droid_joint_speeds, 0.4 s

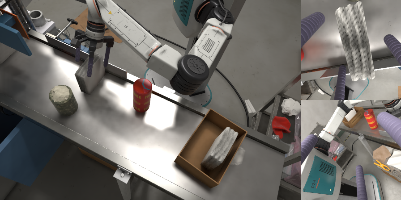R joints 146 61 58 113 25 -65 113, 450 -58 1308, -14 96 -24, 95 20 25, 116. L joints 104 48 94 106 -55 -133 -34, 636 257 1059, 31 31 -90, 69 -72 0, 116. Torso joints 679. Camera 635 855 1803, -21 -44 -87, -95 32 7

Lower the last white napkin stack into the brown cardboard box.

[0.00, 0.00, 0.00, 0.00, 0.00, 0.00, 0.00, 0.00, -0.09, 0.03, -0.01, 0.02, -0.15, 0.11, -0.07, 0.00, 0.000]
